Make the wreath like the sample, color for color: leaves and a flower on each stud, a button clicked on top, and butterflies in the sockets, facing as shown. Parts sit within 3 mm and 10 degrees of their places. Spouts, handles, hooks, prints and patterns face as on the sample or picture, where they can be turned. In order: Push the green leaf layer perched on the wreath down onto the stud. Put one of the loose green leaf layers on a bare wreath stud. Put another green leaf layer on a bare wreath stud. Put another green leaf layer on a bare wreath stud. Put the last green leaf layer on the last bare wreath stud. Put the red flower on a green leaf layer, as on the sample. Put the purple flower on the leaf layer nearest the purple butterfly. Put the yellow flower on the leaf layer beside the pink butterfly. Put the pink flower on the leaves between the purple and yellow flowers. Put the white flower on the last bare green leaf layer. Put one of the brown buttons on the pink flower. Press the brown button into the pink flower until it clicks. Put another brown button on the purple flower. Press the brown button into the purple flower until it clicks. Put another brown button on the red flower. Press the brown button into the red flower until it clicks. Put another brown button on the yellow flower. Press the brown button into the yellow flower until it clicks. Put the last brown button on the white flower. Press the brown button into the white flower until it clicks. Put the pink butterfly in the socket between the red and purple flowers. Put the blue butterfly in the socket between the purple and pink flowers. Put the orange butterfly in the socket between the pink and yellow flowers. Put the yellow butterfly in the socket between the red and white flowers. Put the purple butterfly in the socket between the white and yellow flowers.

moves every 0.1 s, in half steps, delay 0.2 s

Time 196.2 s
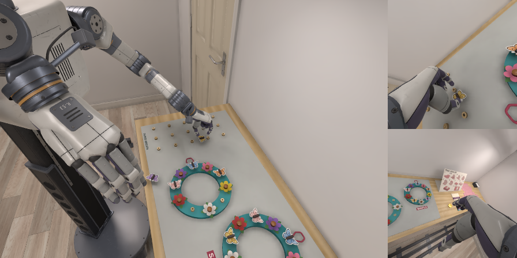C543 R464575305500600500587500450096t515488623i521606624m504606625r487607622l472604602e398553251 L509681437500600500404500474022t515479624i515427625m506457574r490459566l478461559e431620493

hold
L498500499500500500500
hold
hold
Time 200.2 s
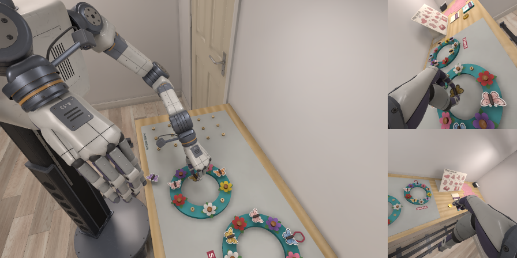C543 R464575305500600500587500450096t515488623i521606624m504606625r487607622l472604602e398553251 L500677369500600501442499581011t515472624i516435625m507456567r490459559l478459553e455622468

L489516410499532502500
L492524439500520500500
L495520469
hold
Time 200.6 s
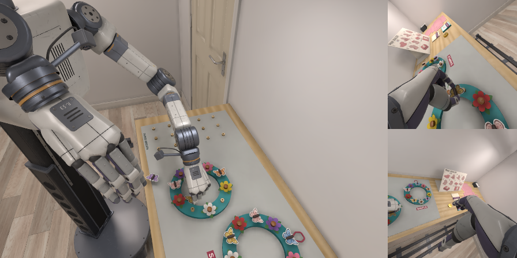C543 R464575305500600500587500450096t515488623i521606624m504606625r487607622l472604602e398553251 L497679349500600501467499594011t515472624i516435625m507456567r490459559l478459553e464621451

hold
hold
hold
L500506500497500491500
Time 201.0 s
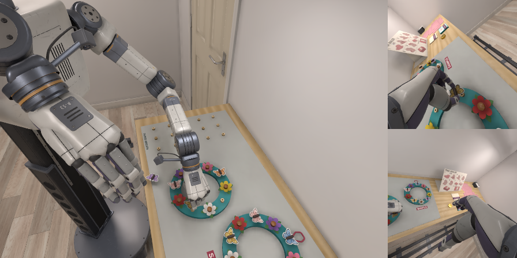C543 R464575305500600500587500450096t515488623i521606624m504606625r487607622l472604602e398553251 L497680347500600501469500595011t515472624i516435625m507456567r490459559l478459553e464621446

L497512501493502481500
L497518503495502484500
L499514502
L500510500
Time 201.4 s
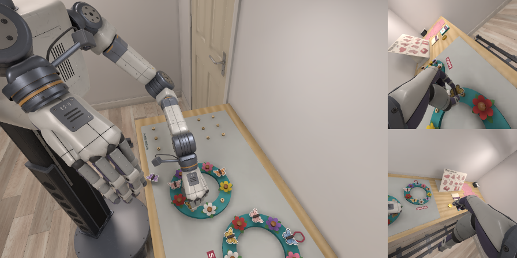C543 R464575305500600500587500450096t515488623i521606624m504606625r487607622l472604602e398553251 L497682347508600498470504595011t515472624i516435625m507456567r490459559l478459553e462623448

hold
hold
hold
hold
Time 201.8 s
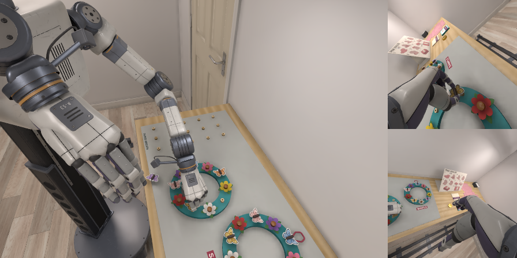C543 R464575305500600500587500450096t515488623i521606624m504606625r487607622l472604602e398553251 L497684347509600497470505595011t515472624i516435625m507456567r490459559l478459553e461624448

Lt501495499i500505499
L501500498
L501504498500498500500
L501510498
